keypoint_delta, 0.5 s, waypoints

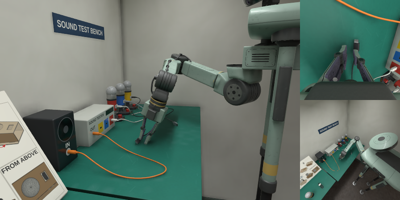R -25 322 761, -33 93 12, -88 -35 31, 18. Base. Camera 1145, 0 22 98, 100 1 0

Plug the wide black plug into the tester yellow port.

R477503499491496514497492522 B500500500
